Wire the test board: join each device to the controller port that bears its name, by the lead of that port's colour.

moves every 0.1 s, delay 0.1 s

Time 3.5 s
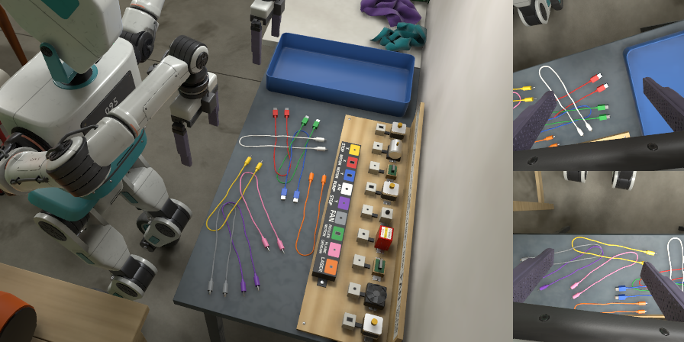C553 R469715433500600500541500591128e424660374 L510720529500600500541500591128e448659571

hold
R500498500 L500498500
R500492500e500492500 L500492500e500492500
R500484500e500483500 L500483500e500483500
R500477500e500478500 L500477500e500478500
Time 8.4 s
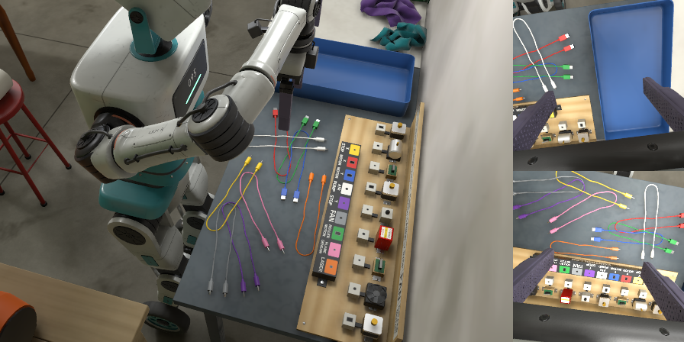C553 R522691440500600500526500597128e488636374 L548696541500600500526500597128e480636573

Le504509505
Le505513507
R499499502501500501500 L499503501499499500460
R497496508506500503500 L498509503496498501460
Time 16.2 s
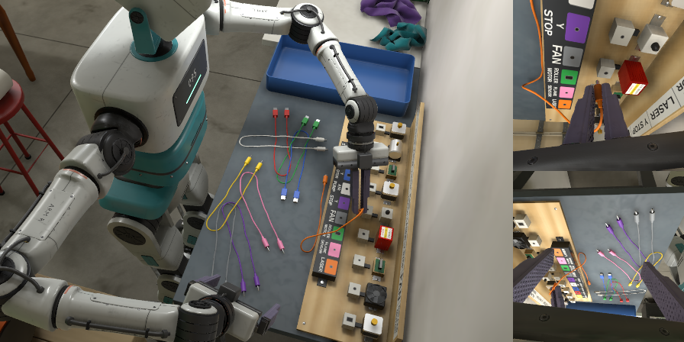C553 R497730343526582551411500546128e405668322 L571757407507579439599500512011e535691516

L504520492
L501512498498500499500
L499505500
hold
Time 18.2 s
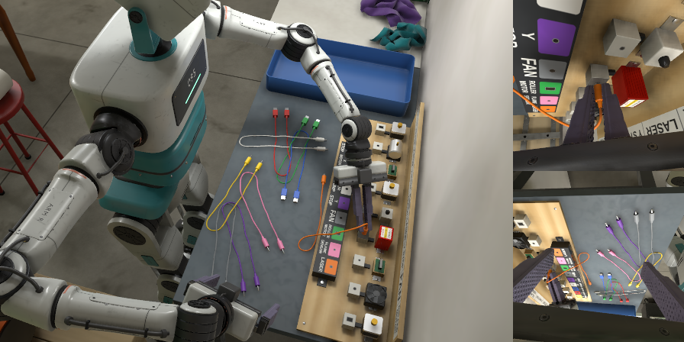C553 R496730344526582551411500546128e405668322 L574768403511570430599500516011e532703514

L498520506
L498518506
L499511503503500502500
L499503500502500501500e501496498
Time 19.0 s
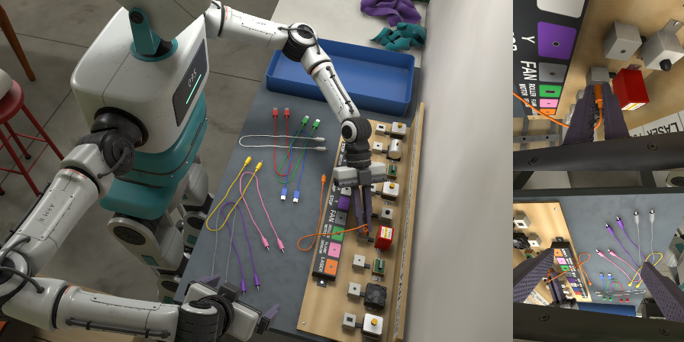C553 R497730344526582551411500546128e405668322 L574769403511571430599500516011e532702514

L500501499500500500510
hold
hold
hold
L500500500
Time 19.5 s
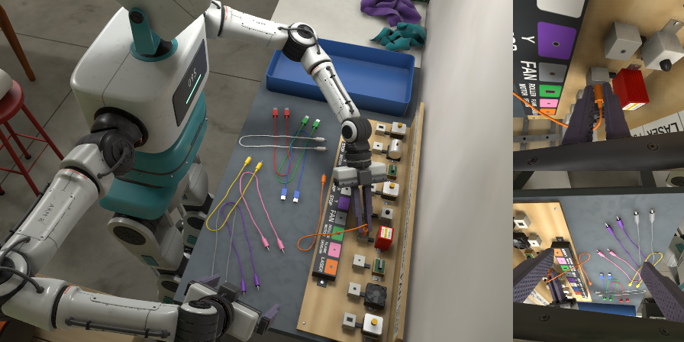C553 R497730344526582551411500546128e405668322 L574769403511571430599500516021e532702514

hold
L500498501
L500494504
L499485508501501500500
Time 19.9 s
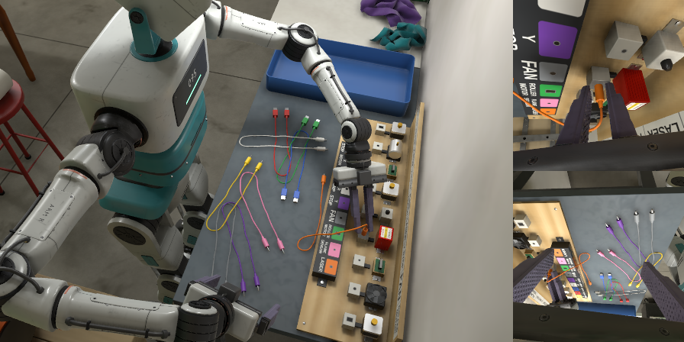C553 R497730343526582551411500546128e405668322 L574769403511571430599500516021e533702515

L498469511504501501500
L498456513508502501507
L493453518518505502500e508453492
L487458527529508504500e506444477
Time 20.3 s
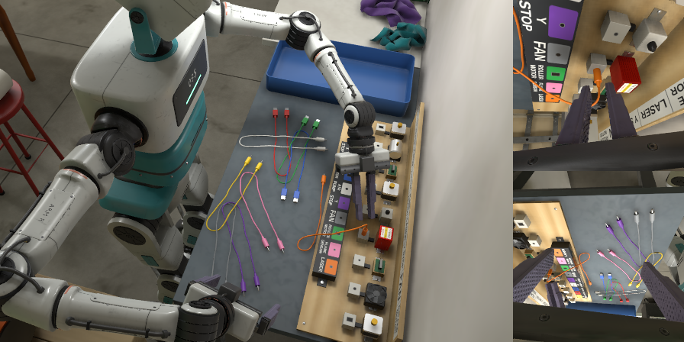C553 R497730344526582551411500546128e405668322 L573757407510575435599500515021e534693518

L480474539537509503500
L474491551541510502500
L473501556542510501500
L475508555543510500500
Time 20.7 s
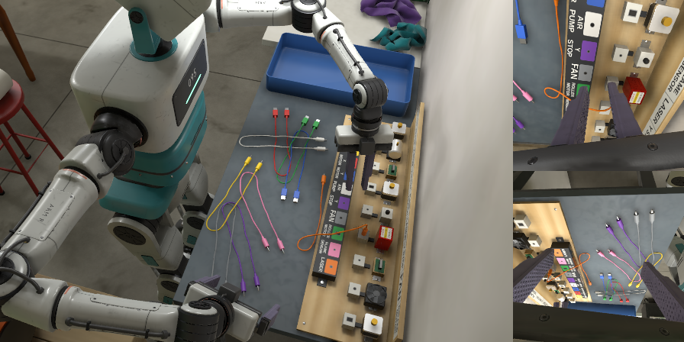C553 R497730343526582551411500546128e405668322 L564745427501599487600499500028e535670503

L478523548541510498500e491497452
L482538538537509496500
L487545528530508496500
L491545520522506497500
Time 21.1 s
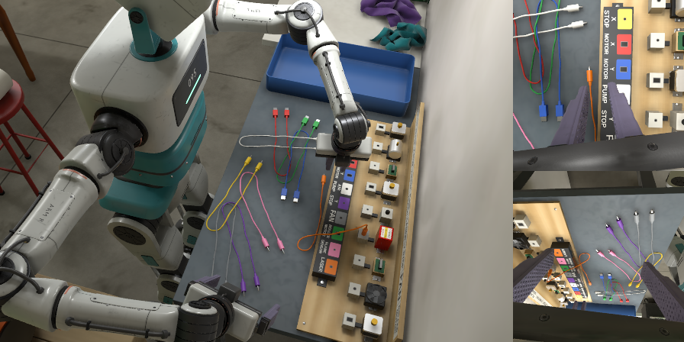C553 R497730343526582551411500546128e405668322 L556754445506592539599499487028e532671489

L493534513512503498500
L496522507
L499510503
L499503501500500500500
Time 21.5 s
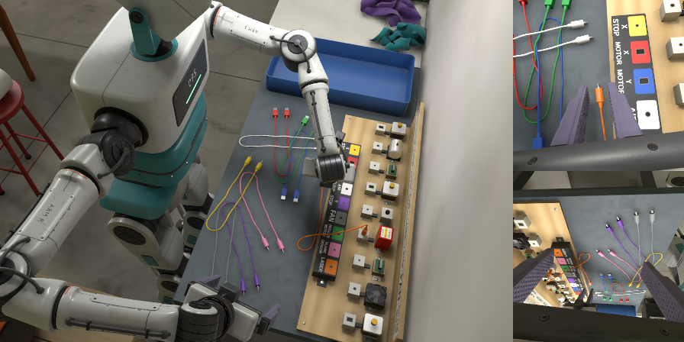C553 R497730343526582551411500546128e405668322 L553769452511582557598499481028e528683480

hold
hold
L499504500499501501490
L497508501499502501500
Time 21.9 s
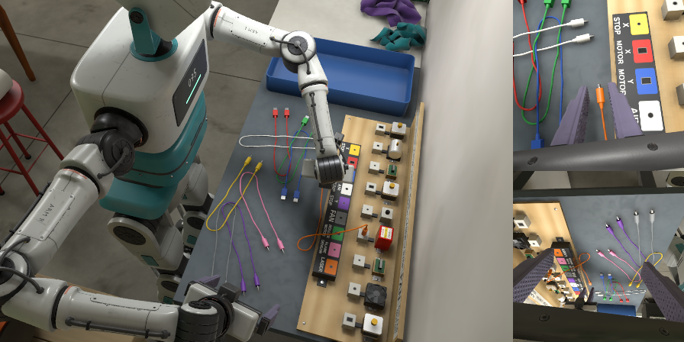C553 R497730343526582551411500546128e405668322 L553770452511581557598499481028e528683480

L497510501
L499511501500501500500
L500513500e498506498
L500514500e497505495
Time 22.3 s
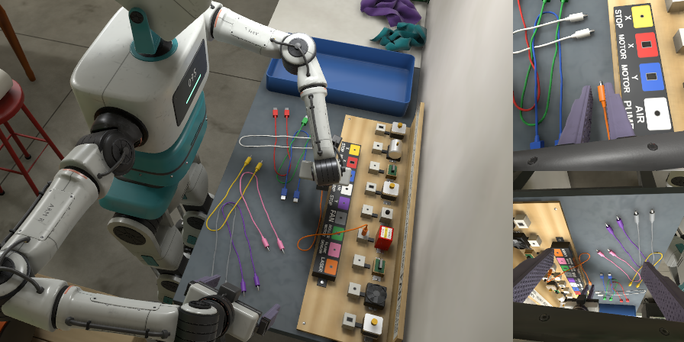C553 R497730343526582551411500546128e405668322 L552774452512582556598500479018e529685480

L499511500e498506498
L500506500e499503498
L501502500
L501502500500501500482
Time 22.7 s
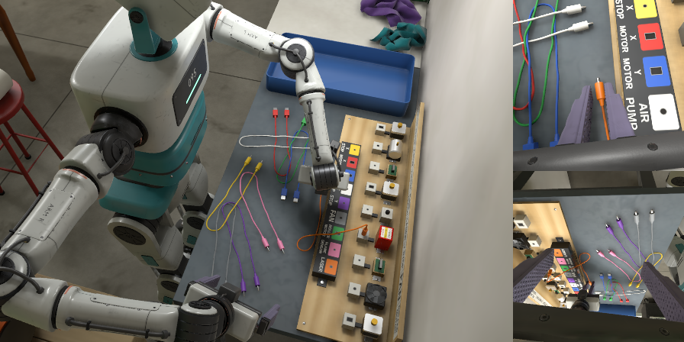C553 R497730343526582551411500546128e405667322 L552779452512582556598500479018e528687478

hold
hold
hold
hold
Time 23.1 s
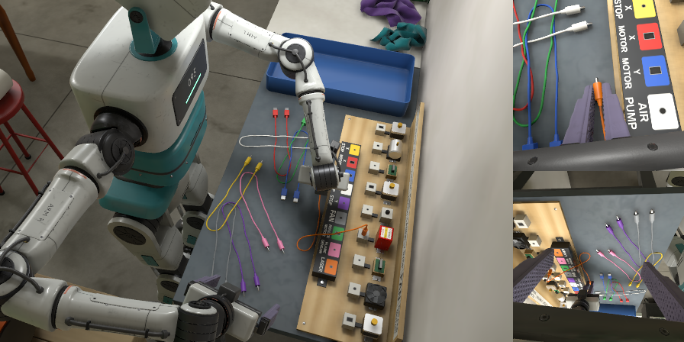C553 R497730343526582551411500546128e405667322 L552779452513582556598500478012e527687478

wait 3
L499495498499500501500
L499485495497500501500
L500469490493500501500
L499457484488500503500
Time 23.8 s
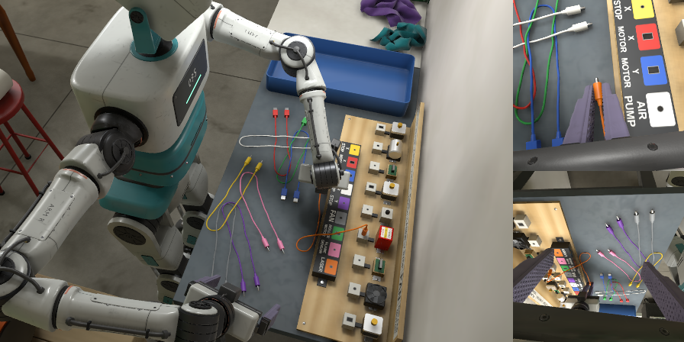C553 R497730343526582551411500546128e405667322 L552776451512583554598500478012e528685479

L500448480483500505500
L500445474478501506500e508464535
L498455461473501507500
L497468447469501508500
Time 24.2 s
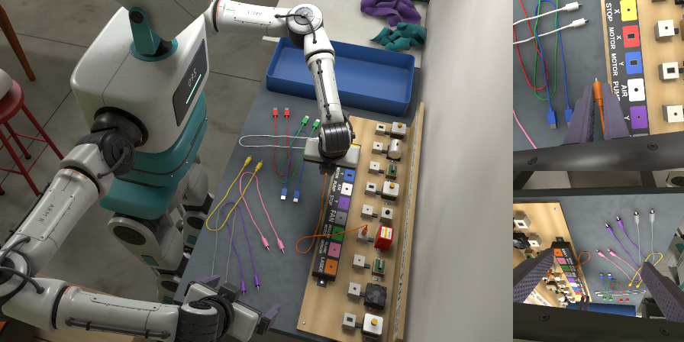C553 R497730344526582551411500546128e405668322 L551754442507595531597500477012e533670492

L498482438466501509500
L499492433463501509500e506523517
L499496432462501509500e505532515
L499498433463501509500e501540510
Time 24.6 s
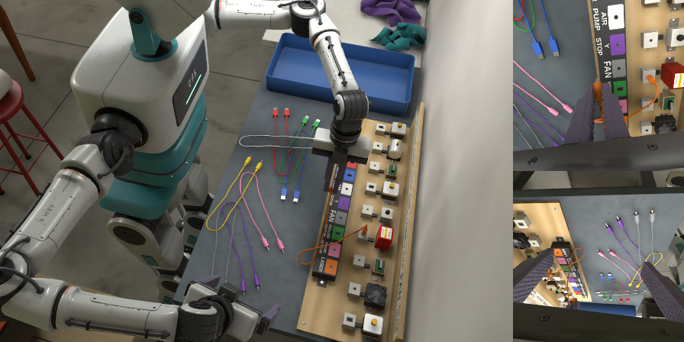C553 R497730343526582551411500546128e405667322 L550744415494598481597501475012e535673501

L499502433465501509500e498546497
L500508435467501509500e492552488
L500526451473501507500
L500543471480500505500
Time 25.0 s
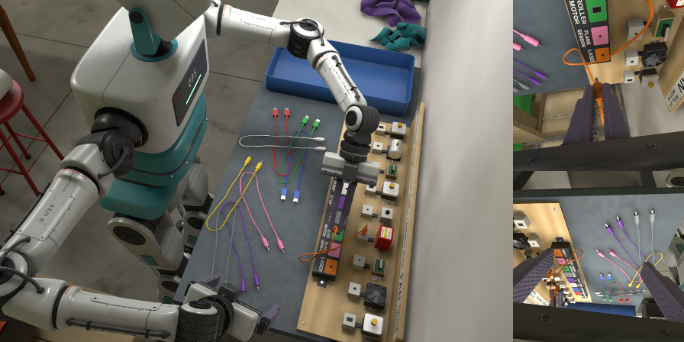C553 R497730344526582551411500546128e405668322 L550744386480573435596501472012e534692500

L499544487488499503500
L499535496495499501500
L499522499499500500500
L499512500
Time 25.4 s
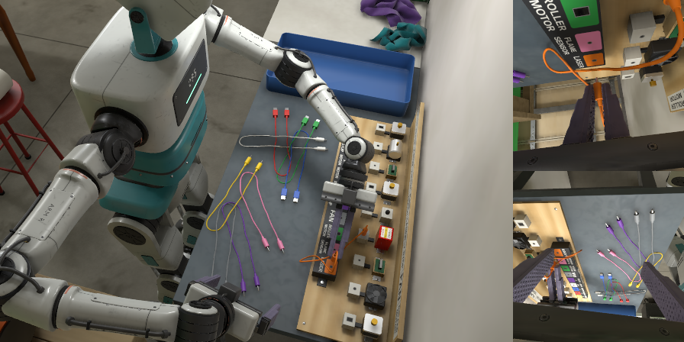C553 R497730344526582551411500546128e405667322 L550760378477557421596500472012e527711496

hold
hold
hold
hold
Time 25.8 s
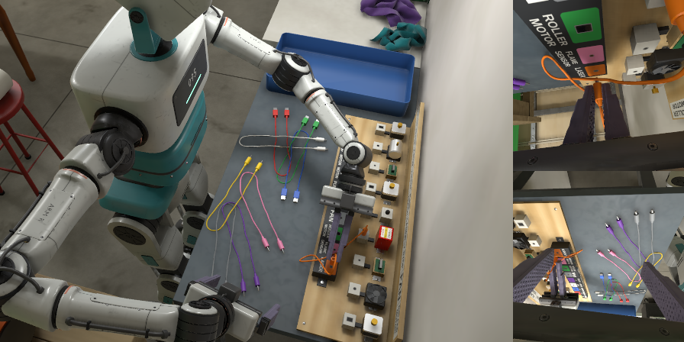C553 R497730343526582551411500546128e405667322 L550763378477557421596500472012e526712495

hold
hold
L499501500
L500504500
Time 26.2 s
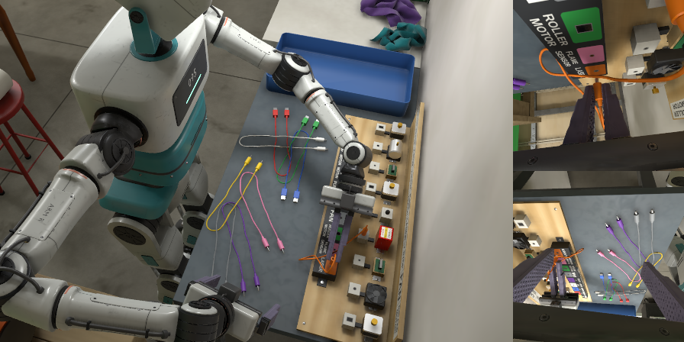C553 R497730343526582551411500546128e405668322 L550763378477557421596500472012e526712495

L500507500
L500507500
L500507500
L500507501
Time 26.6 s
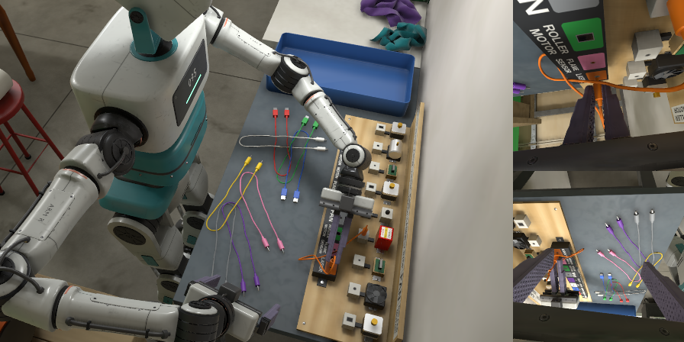C553 R497730343526582551411500546128e405668322 L550765378477557421596500472012e526713494

L500508501501499499500
hold
L500507501502500500500
hold
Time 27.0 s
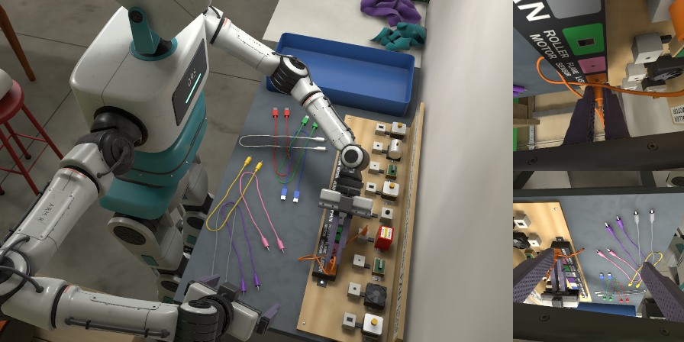C553 R497730344526582551411500546128e405667322 L550766378478557421596499473012e525714494

hold
L500508502
L500511503
L500515504503500499500
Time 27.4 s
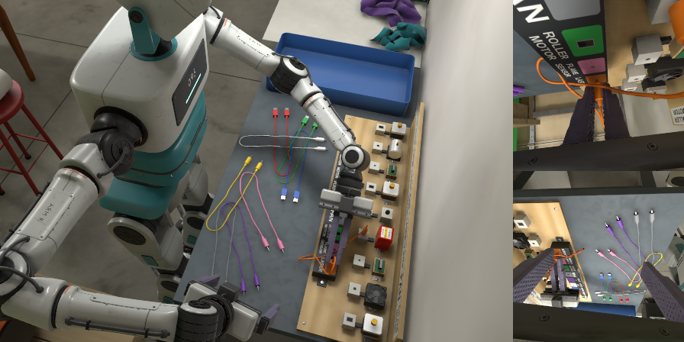C553 R496730344526582551411500546128e405667322 L550766378477556421596500473012e525714494

L500519505504500499500
L501522506505500500500
L501523506
L501521506505500499500
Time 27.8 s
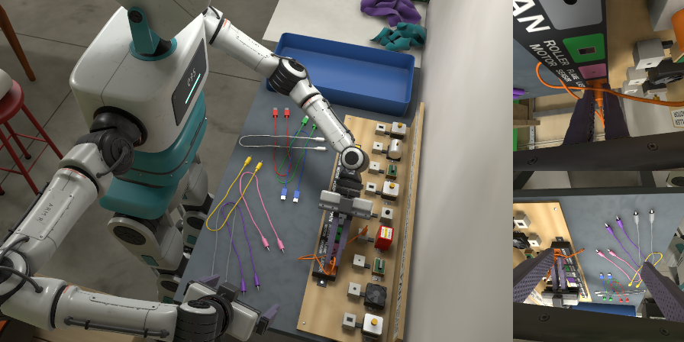C553 R496730344526582551411500546128e405667322 L550768378478556420596500473012e524715493

hold
L501521507
L501520506
L500511503504500500500e503495499
L499502501503500500500e505493501
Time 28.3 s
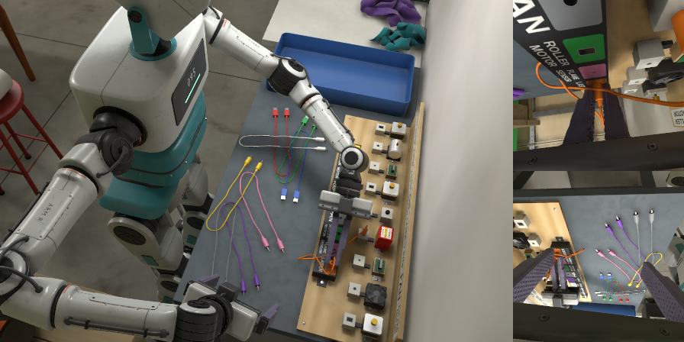C553 R496730344526582551411500546128e405667322 L550768378478556420596499473012e524715493

L499500500502501500500
L499499500
hold
hold
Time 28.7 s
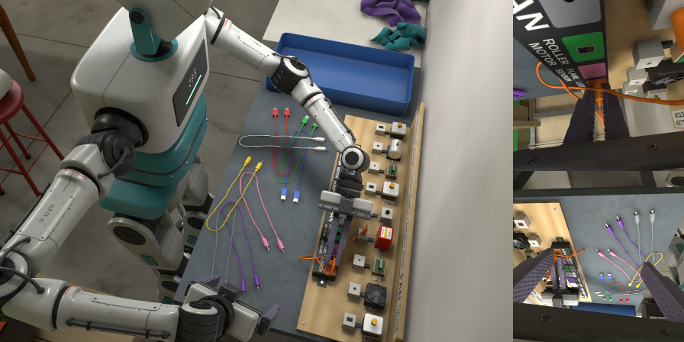C553 R497730343526582551411500546128e405668322 L550768378477557421596500472011e525714494

L499499500500500501510
L499499500500500501509
hold
hold
L501499502
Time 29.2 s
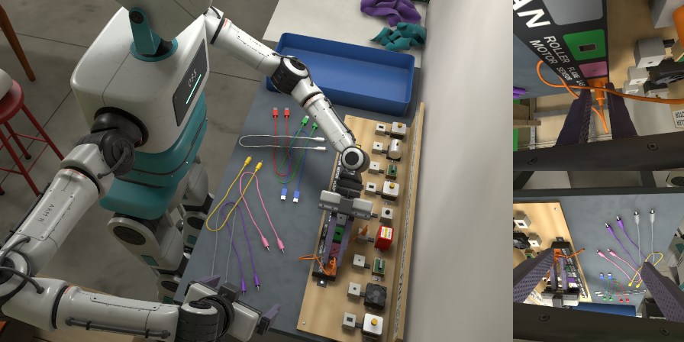C553 R497730343526582551411500546128e405668322 L549768378477557421596500472021e525714493

L503495505
L503487509
L504471512502498499500
L503459515505494498500
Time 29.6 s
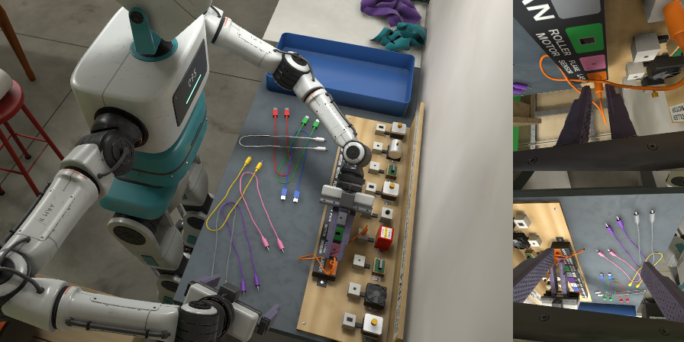C553 R497730343526582551411500546128e405668322 L550763381478558421596500473020e527713496

L496457520510489498500e521451533
L488462525514485499500e519435530
L483475533515483500500
L479491540517482501500
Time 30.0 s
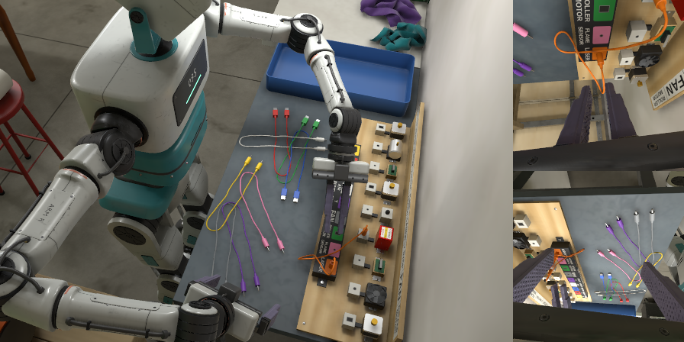C553 R497730344526582551411500546128e405668322 L548745391494570429600500491020e535692510

L476499544519480502500
L474501549522476504500
L473501553524472506500
L472501555526470509500e495467486
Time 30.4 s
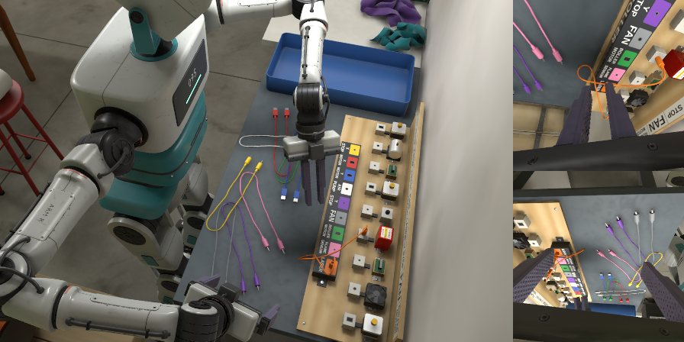C553 R497730343526582551411500546128e405668322 L538744412512588454597501526020e535671516

L472501555526470513500e495474485
L471501555524469516500
L471501555523469519500
L471500554520470522500
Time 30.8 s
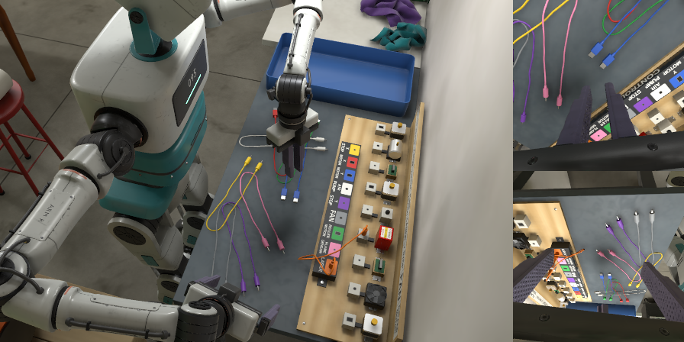C553 R497730343526582551411500546128e405668322 L526744436505600493574500567020e533659513

L470501554517470524500
L470503554514470525500e499511534
L471506553511471525500e496516544
L472514551508473524500
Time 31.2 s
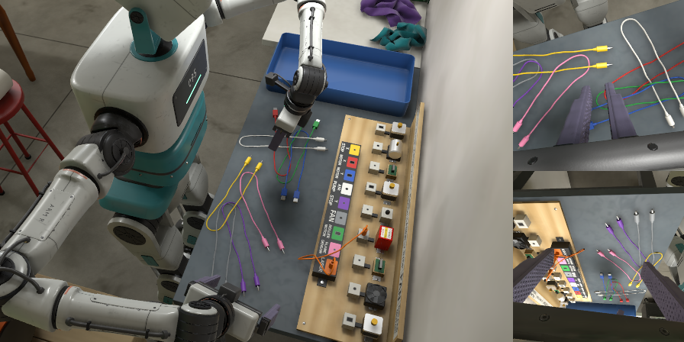C553 R497730343526582551411500546128e405668322 L514745460469595511535501594020e533662524

L474524549505476523500
L476532545503478521500
L478537542501481518500
L480536539500486513500
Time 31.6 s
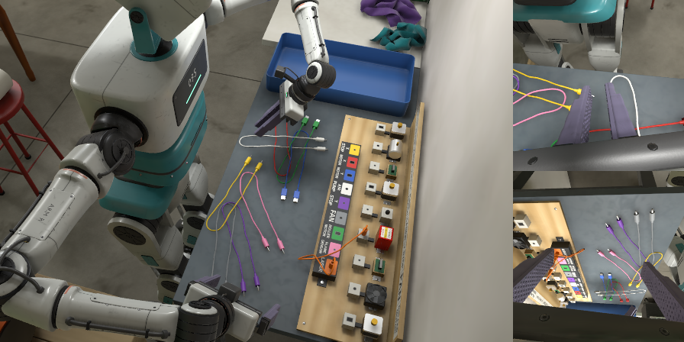C553 R497730344526582551411500546128e405668322 L502757482438578499499501600020e527675547

L483531534500491508500
L488522524500496504500e487507517
L493513514
L498506506
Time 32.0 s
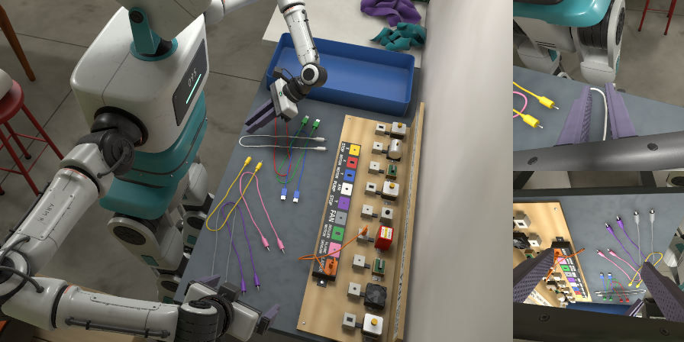C553 R497730343526582551411500546128e405668322 L496769495430571490486500599020e518684562

hold
L500500500
hold
L500501500
L500508500
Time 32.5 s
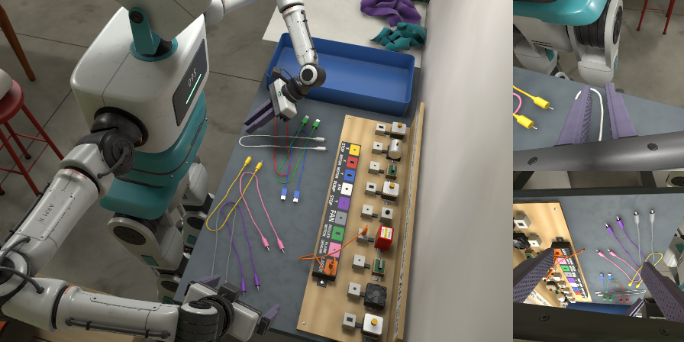C553 R497730343526582551411500546128e405668322 L495770496430571491487500599020e518684562

L500515500
L500517500
L500515500501500500491
L500511500
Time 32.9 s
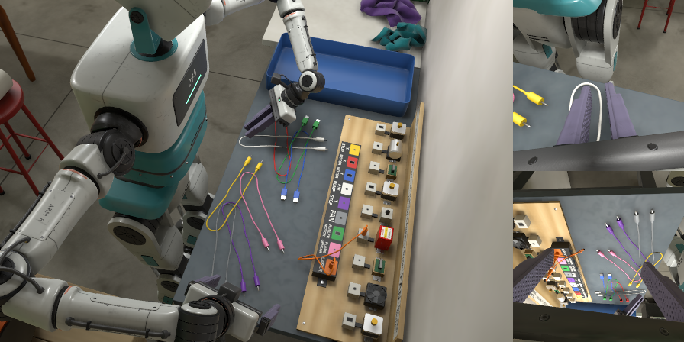C553 R497730344526582551411500546128e405668322 L495777496430571491487499599020e519687559

L500506500500500499479
L500502500
L500501500
hold
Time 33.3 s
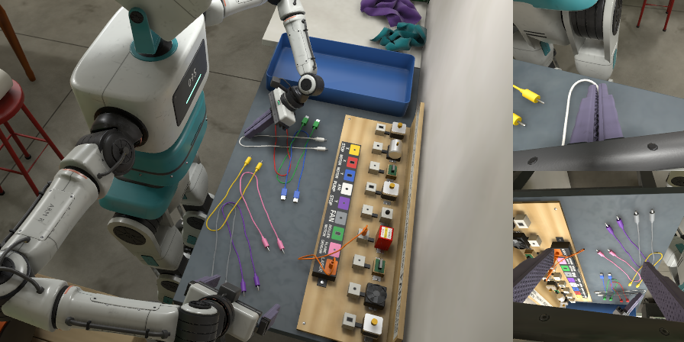C553 R497730344526582551411500546128e405668322 L495778496430571491487500599001e520688559

L500499500
L501492500
L503482500
L504467500500500498500
L504453500501500496500e490475515
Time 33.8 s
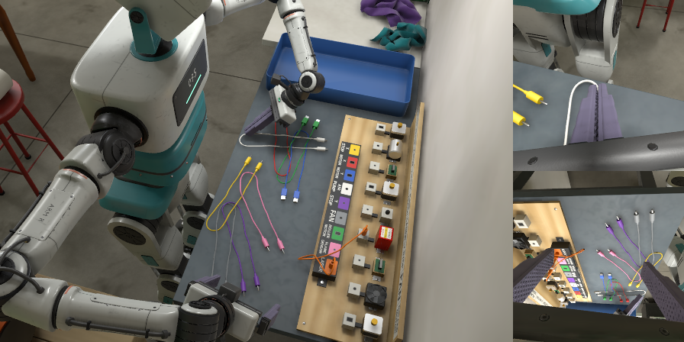C553 R497730343526582551411500546128e405668322 L496774496431571491487500599001e519686560

L503443499501500491500e485471516
L501438498502500488500e482471518
L499436499502500486500
L499436498502500486500
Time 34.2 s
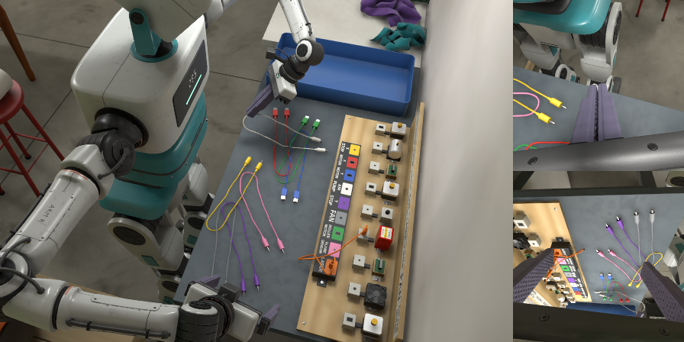C553 R497730343526582551411500546128e405668322 L497750495441581492487500599001e512674568

L499436498502500489500
L499435498502500492500
L499434498e497473495
L499435497e499472491
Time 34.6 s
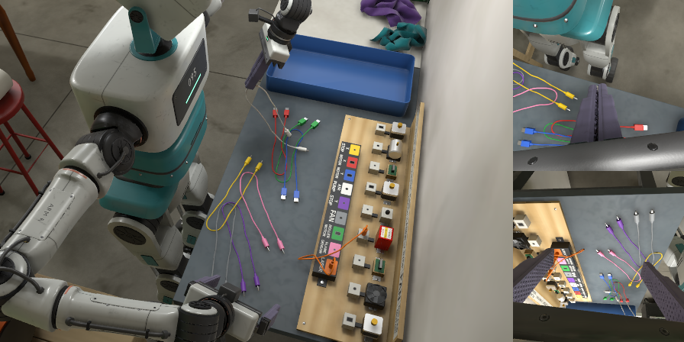C553 R497730343526582551411500546128e405667322 L497722495458591494486500599001e506664571

L499439497500501501500
L499448498
L499463498
L499478498
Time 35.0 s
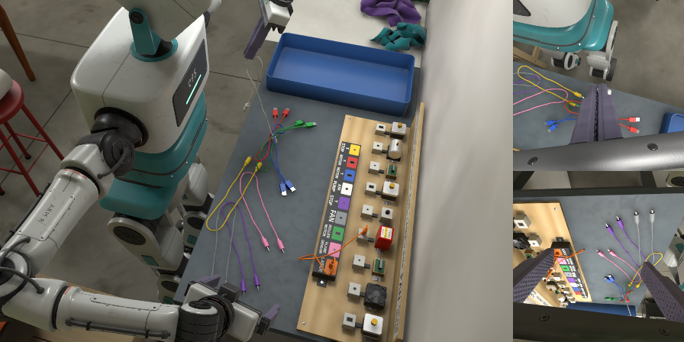C553 R497730343526582551411500546128e405668322 L497695494459591495487500599001e506653568

L500490499
hold
hold
hold
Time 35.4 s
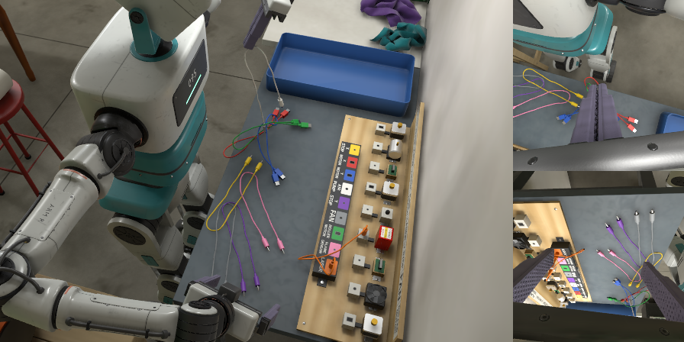C553 R497730343526582551411500546128e405668322 L497690494459591495487500599001e506651566

hold
hold
hold
hold
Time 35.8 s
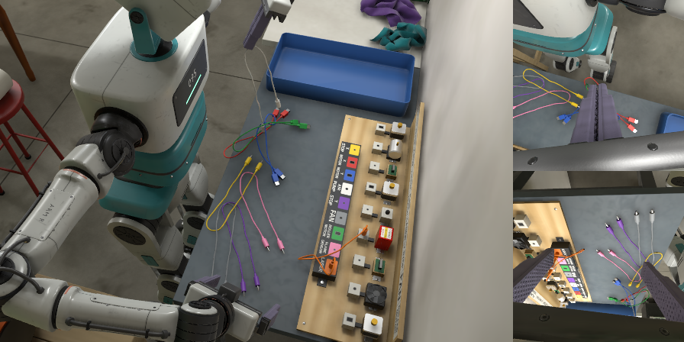C553 R497730343526582551411500546128e405668322 L497690493458591495487500599001e506651566

hold
hold
hold
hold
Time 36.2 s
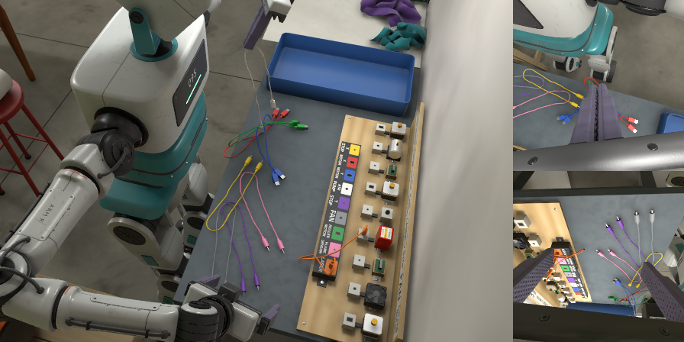C553 R497730343526582551411500546128e405668322 L497690493458591495487500599001e506651566

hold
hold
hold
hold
